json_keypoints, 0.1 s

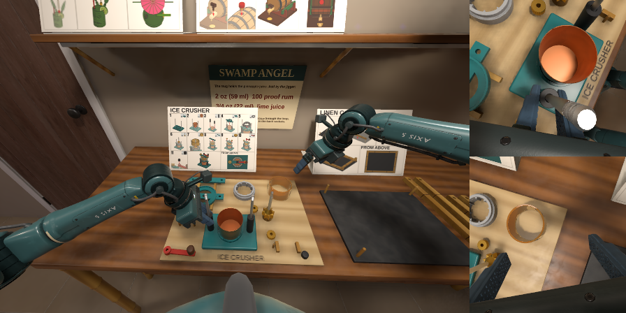R 558 -245 184, 30 18 -94, 49 -87 -1, 105. L 407 87 95, 12 -45 -88, -97 -26 0, 21. Base. Camera 116 2 552, 80 2 -61, 2 -100 0
{"right": {"points": [522.5, -267.0, 296.5, 527.7, -190.7, 185.0, 589.0, -299.5, 183.3]}, "left": {"points": [392.8, 141.4, 200.9, 387.2, 82.1, 94.8, 426.6, 92.5, 94.7]}, "base": [0.0, 0.0, 0.000]}

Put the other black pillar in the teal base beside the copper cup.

{"left": {"points": [392.9, 141.4, 196.9, 396.7, 84.6, 90.8, 417.1, 90.0, 90.7]}, "base": [-0.1, 0.0, 0.000]}
